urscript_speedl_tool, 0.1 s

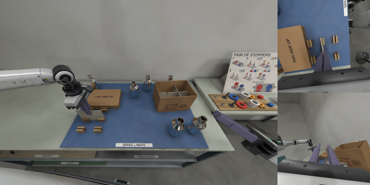R 311 318 188, -78 -23 58, 42 50 76, 30. L -290 463 301, 0 100 0, -1 0 -100, 3. Base. Head 9 45. Camera 1330, 0 71 71, 100 0 0

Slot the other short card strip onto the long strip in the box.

speedl(in_tool([0.000, 0.000, 0.000, 0.00, 0.00, 0.00]), a=5) # right
rq_move(196) # right
speedl(in_tool([0.000, 0.000, 0.000, 0.00, 0.00, 0.00]), a=5) # left
rq_move(255) # left
set_base([0.000, 0.000, 0.00])
set_head([0.00, 0.00])
